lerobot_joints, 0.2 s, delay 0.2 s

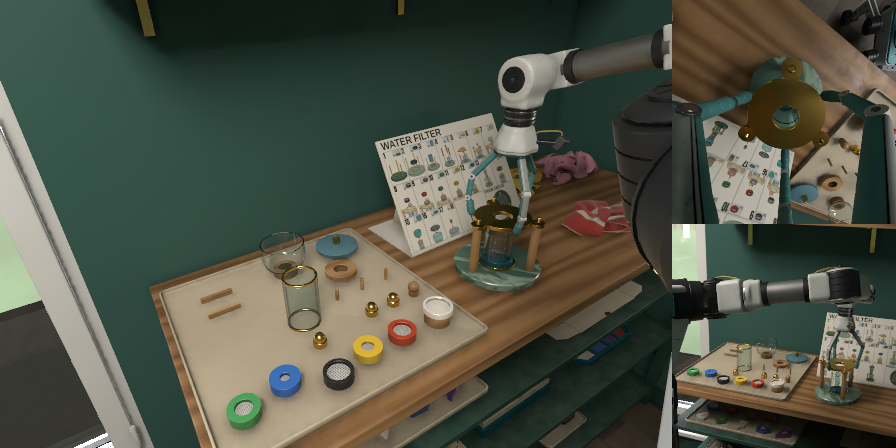R joints 73 129 -91 90 -78 74 90, 104 -729 141, 0 0 -100, 65 76 0, 118, tips 0 -60 199, 57 35 199, -59 36 199. Torso joints 389. Base. Camera 197 157 575, 28 -84 -47, -96 -29 -6
{"j1.pos": 72.8, "j2.pos": 128.8, "j3.pos": -91.4, "j4.pos": 89.7, "j5.pos": -78.2, "j6.pos": 74.1, "j7.pos": 89.6, "grip.pos": 67, "thumb_x.pos": 0.0, "thumb_y.pos": -60.3, "thumb_z.pos": 198.9, "index_x.pos": 56.6, "index_y.pos": 35.2, "index_z.pos": 198.9, "middle_x.pos": -58.9, "middle_y.pos": 36.5, "middle_z.pos": 199.4, "t1.pos": 389.1, "forward.pos": 0.0, "left.pos": 0.0, "turn_left.pos": 0.0}

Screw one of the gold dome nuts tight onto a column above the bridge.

{"j1.pos": 72.8, "j2.pos": 128.9, "j3.pos": -91.4, "j4.pos": 89.7, "j5.pos": -78.2, "j6.pos": 74.1, "j7.pos": 89.6, "grip.pos": 78, "thumb_x.pos": 0.0, "thumb_y.pos": -73.0, "thumb_z.pos": 198.9, "index_x.pos": 62.9, "index_y.pos": 37.1, "index_z.pos": 199.0, "middle_x.pos": -65.9, "middle_y.pos": 38.4, "middle_z.pos": 199.5, "t1.pos": 389.1, "forward.pos": 0.0, "left.pos": 0.1, "turn_left.pos": 0.0}
